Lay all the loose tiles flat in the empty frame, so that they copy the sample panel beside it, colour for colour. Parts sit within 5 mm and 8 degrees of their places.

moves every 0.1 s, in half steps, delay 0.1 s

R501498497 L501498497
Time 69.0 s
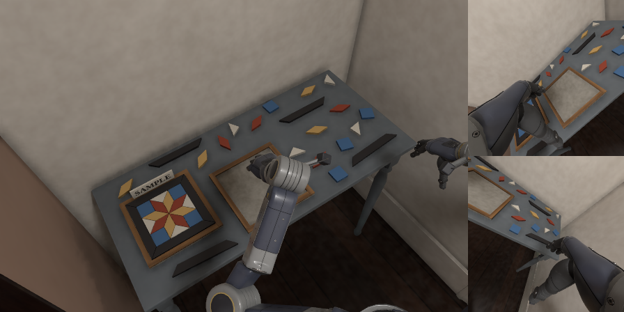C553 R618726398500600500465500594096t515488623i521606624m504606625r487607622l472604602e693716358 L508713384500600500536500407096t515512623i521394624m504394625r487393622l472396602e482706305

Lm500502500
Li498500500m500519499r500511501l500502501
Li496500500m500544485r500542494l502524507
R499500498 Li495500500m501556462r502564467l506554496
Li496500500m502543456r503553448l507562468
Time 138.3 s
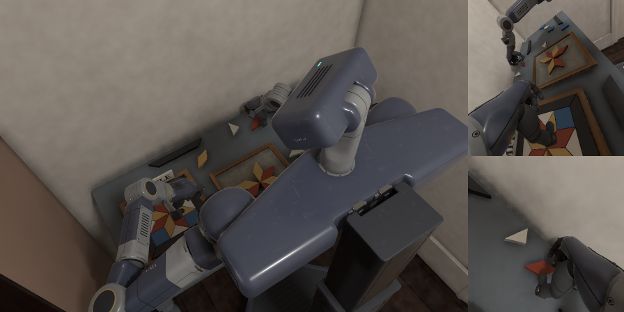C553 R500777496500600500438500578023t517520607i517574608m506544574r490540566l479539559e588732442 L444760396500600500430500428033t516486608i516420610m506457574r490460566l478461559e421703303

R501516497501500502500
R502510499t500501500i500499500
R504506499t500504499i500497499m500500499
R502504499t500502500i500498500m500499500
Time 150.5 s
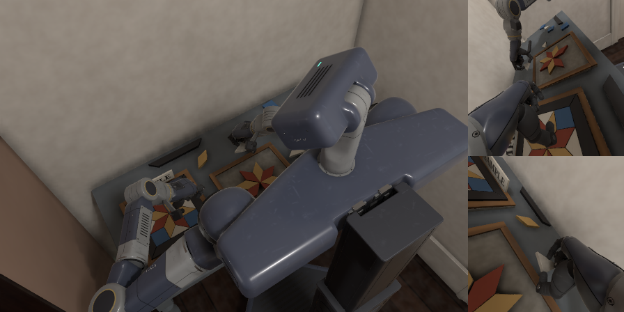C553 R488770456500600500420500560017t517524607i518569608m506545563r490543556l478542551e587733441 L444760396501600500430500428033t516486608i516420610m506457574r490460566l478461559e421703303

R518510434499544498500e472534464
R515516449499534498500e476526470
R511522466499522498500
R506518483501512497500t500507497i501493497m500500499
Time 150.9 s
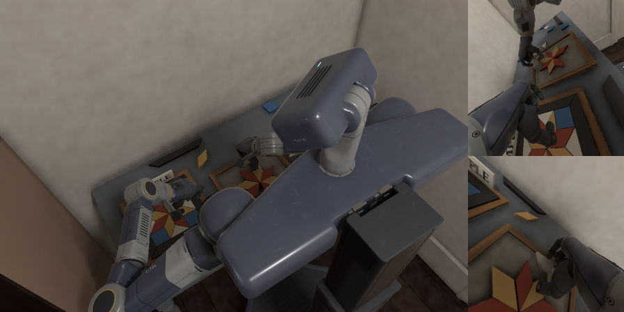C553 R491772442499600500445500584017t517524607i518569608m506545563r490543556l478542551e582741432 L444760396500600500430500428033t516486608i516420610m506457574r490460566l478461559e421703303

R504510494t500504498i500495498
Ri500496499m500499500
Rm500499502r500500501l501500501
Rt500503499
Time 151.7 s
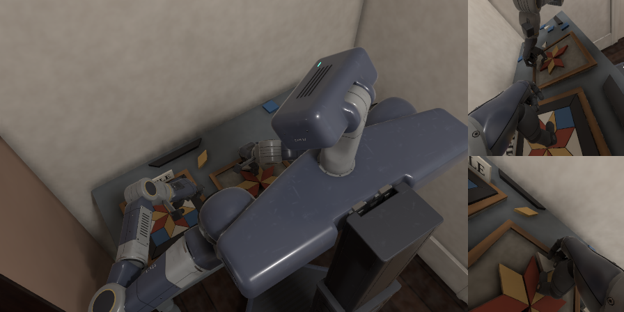C553 R492774440500600500450500586017t517524607i517569608m506544564r490543557l479541552e581742431 L444760396500600500430500428033t516486608i516420610m506457574r490460566l478461559e421703303

R504508499
R504508499
R503506497
R502502495
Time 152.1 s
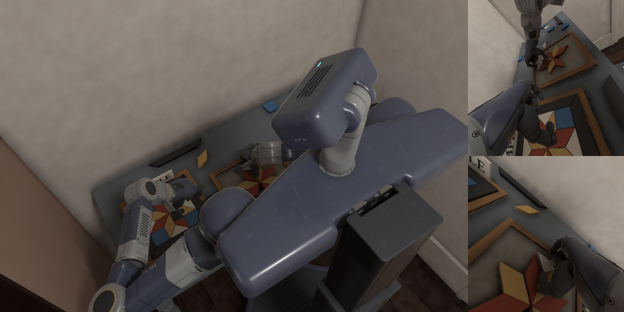C553 R492776440500600500450500586017t517524607i517569608m506544564r490543557l479541552e582743430 L444760396500600500430500428033t516486608i516420610m506457574r490460566l478461559e421703303

R504502494
Ri501497498
R503500497t500501500i500499500
Rt500499500i500501500
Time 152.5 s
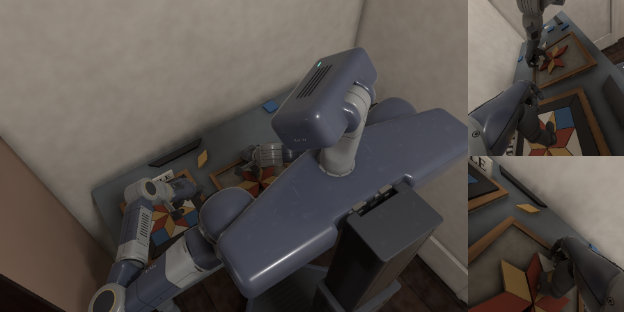C553 R492777439500600500450500586017t517524607i517569608m506544564r490543557l479541552e582743429 L444760396501600500430500428033t516486608i516420610m506457574r490460566l478461559e421703303

Rt500497500i500502500
Rt500496500i500503500
hold
hold
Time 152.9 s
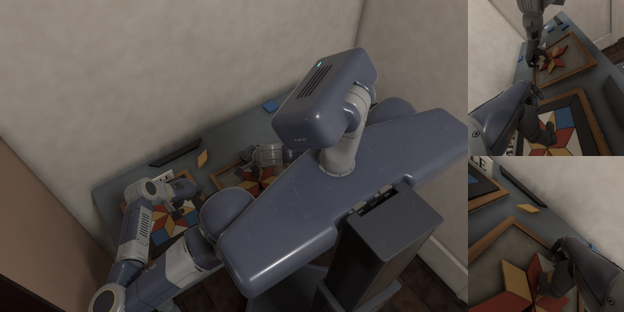C553 R492777439500600500450500586020t517522607i517570608m506544564r490543557l479541552e582743429 L444760396500600500430500428033t516486608i516420610m506457574r490460566l478461559e421703303

hold
hold
R498484501499498503500t499500500
R489468504499496503500
R459466517500490500500t500501500m500499504r500498503l500498502
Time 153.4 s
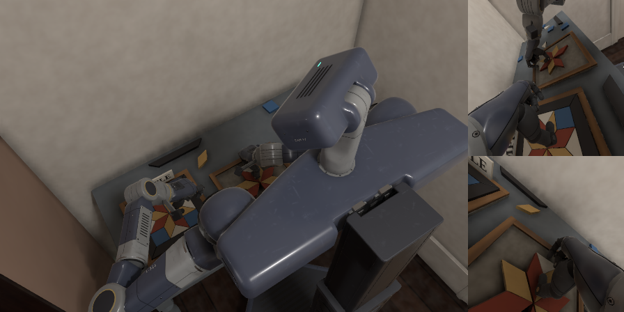C553 R492776439500600500449500586022t517521607i517572608m506544564r490543557l479541552e582743429 L444760396500600500430500428033t516486608i516420610m506457574r490460566l478461559e421703303

R427472527502482499500t500499500i499502500m500500506r500499504l501498503e434464552
R404482534500476500500m500500506r500498506l501498504e425454556
R393492540500474500500t500499500m500500506l500499505e422454544
R391498540501474502500r500499504e423454533
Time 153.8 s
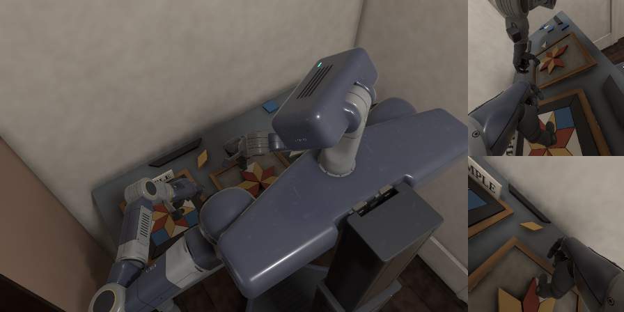C553 R478770445501600500439501579023t517520607i516573608m506544570r490541561l479539555e569736439 L444760396500600500430500428033t516486608i516420610m506457574r490460566l478461559e421703303

R399500538501474502500l500500503e428454525
R414504532500480504500m500500501r500500502e437462513
R431510526500486504500
R456516519501490502500
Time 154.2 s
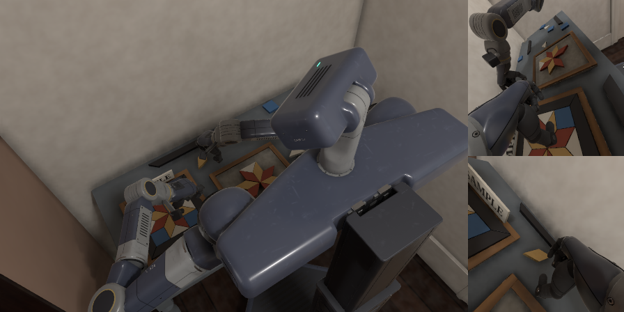C553 R455771452501600499426501567023t517520607i516574608m506543574r490540565l479539559e553726444 L444760396500600500430500428033t516486608i516420610m506457574r490460566l478461559e421703303

R478520510501494502500
R494514507
hold
hold
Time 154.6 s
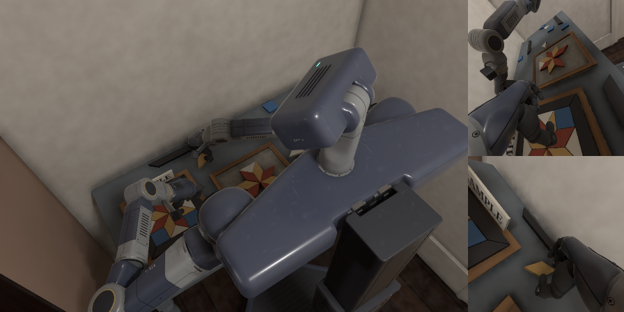C553 R448774455500600499423501563023t517520607i516574608m506543574r490540566l479539559e548724443 L444760396500600500430500428033t516486608i516420610m506457574r490460566l478461559e421703303

R504498499
hold
hold
R502512499
R502522499502500499500
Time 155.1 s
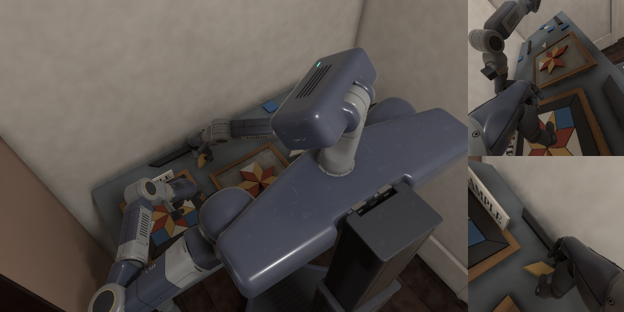C553 R448774455500600499423500563023t517520607i516574608m506543574r490540566l479539559e548725443 L444760396501600500430500428033t516486608i516420610m506457574r490460566l478461559e421703303

R503524497
R504522499
R502516499
R502510499t500501500i500499500
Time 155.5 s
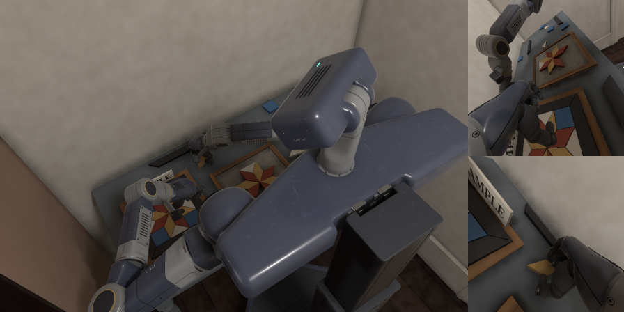C553 R448779455500600500423500563023t517520607i516574608m506543574r490540566l479539559e548726442 L444760396501600500430500428033t516486608i516420610m506457574r490460566l478461559e421703303

R502504499t500503499i501496499r500500499
R504502499t500501500i500499500r500500501
Rt500504499i500497499r500500499
Rt500502500i500497500r500500501
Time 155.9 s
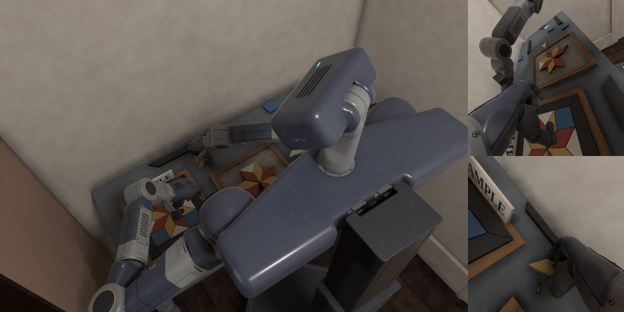C553 R448781455500600500423500563020t517522606i517571608m506543574r490540565l479539559e548727441 L444760396501600500430500428033t516486608i516420610m506457574r490460566l478461559e421703303

Rt501504500i501495500
Ri500498500
Rt500501500i500498499
Rt500504499i501496498m500500497r500500497l500501498
Rt500506498i501493497l501500497
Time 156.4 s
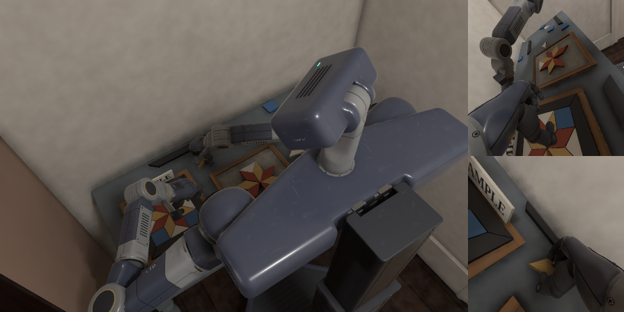C553 R448781455500600500423500563017t517524606i517569608m506543574r490540566l479539559e548727441 L444760396500600500430500428033t516486608i516420610m506457574r490460566l478461559e421703303

R502498499t500505498i501495498m500500497r500500497
R502494499t500507498i501492498m500500497r500500497l501500498
R502486499m500500497r500500497l500500498
R502478499t501508498i502491497m500500497l500500498
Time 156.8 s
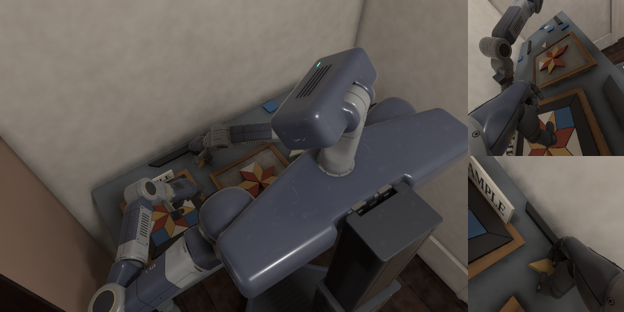C553 R448780455500600500423500563017t517524606i517569608m506544570r490540562l479539556e548727441 L444760396501600500430500428033t516486608i516420610m506457574r490460566l478461559e421703303

R503480501m500500497r500500497l500500498
hold
Rm500500497r500501497l500501498
hold
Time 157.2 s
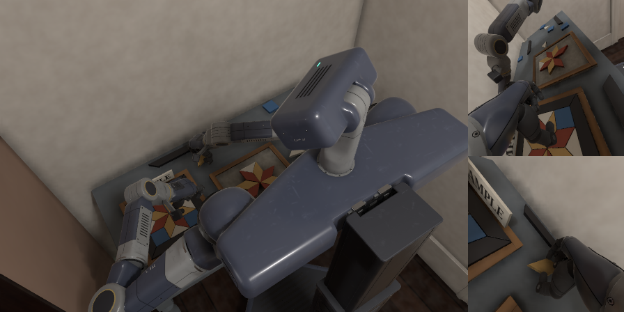C553 R448778455500600500423500563017t517524607i518568608m506544565r490541558l479540553e548726442 L444760396501600500430500428033t516486608i516420610m506457574r490460566l478461559e421703303

hold
R507482495500498500500t500509497m500501498r499501498l500501499
R515468488500496500500e513494512
R538464471500492500500e535502513
R562468454500488500500e556516507
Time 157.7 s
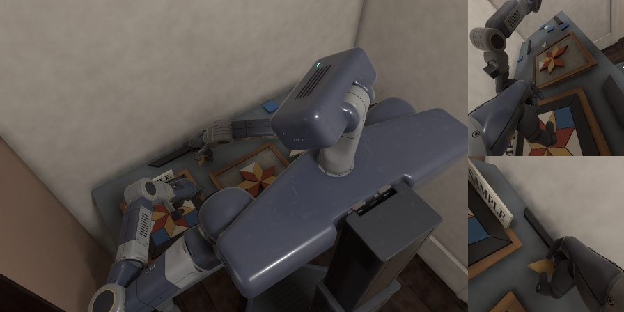C553 R450773453500600500421500562017t517524607i518568608m506545563r490542557l478541552e549725443 L444760396501600500430500428033t516486608i516420610m506457574r490460566l478461559e421703303

R580480438500484500500r500502499l500501499e572528499
R589494430500480500500e579536490
R592500425500478500500e583536482
R592500425499478498500e583532476
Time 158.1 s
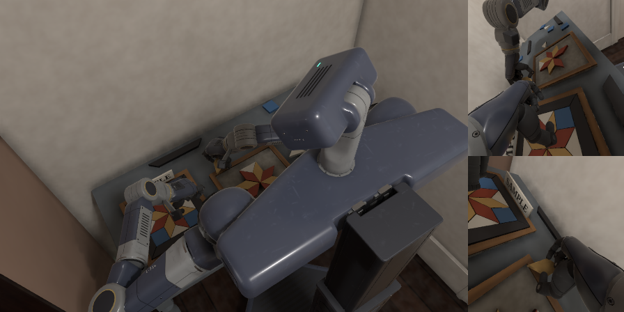C553 R467770440499600501414499551017t517524607i518568608m506545563r490543556l478542551e564731443 L444760396501600500430500428033t516486608i516420610m506457574r490460566l478461559e421703303

R592500425499478498500e583526471
R592500427499478498500e583518471
R589500429497480499500e580508474
R584502433497482499500e576498480
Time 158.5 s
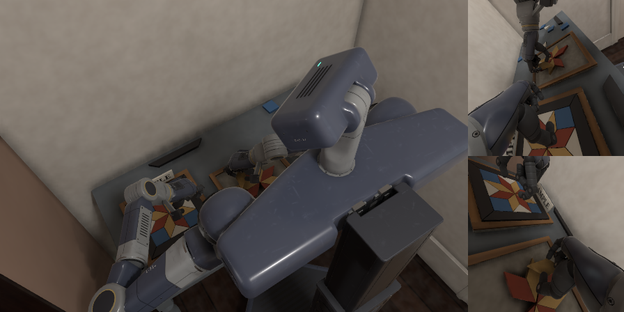C553 R487770424499600501407499537017t517524607i518568608m506545563r490543556l478542551e583737437 L444760396501600500430500428033t516486608i516420610m506457574r490460566l478461559e421703303

R572508441499486498500e564490489
R558514455499490498500e551486494
R538520471499492498500
R522520483
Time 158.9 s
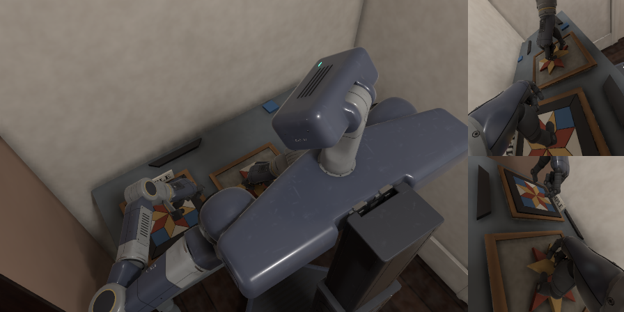C553 R501772413499600500404499528017t517524607i518568608m506545563r490543556l478542551e598736434 L444760396500600500430500428033t516486608i516420610m506457574r490460566l478461559e421703303

R510514492
hold
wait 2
Rt502509497
hold
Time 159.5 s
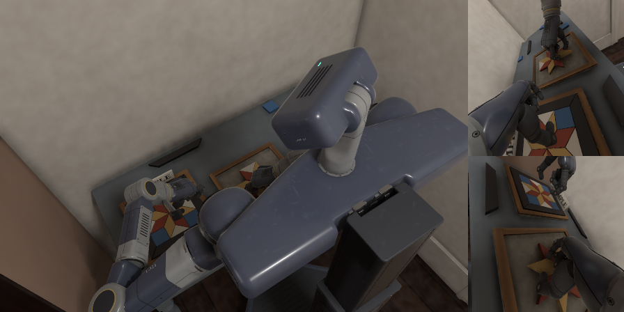C553 R502775412500600500404500527017t517524607i518568608m506545563r490543556l478542551e600735433 L444760396500600500430500428033t516486608i516420610m506457574r490460566l478461559e421703303

hold
R502502499496500501500
R502506499494502502500
R502510499
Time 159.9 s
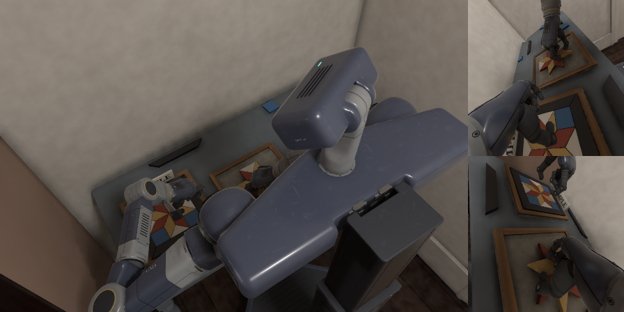C553 R502775412500600499404500527017t518524607i518568608m506545563r490543556l478542551e601734433 L444760396500600500430500428033t516486608i516420610m506457574r490460566l478461559e421703303

R502508499
R501504502
R502504506
hold
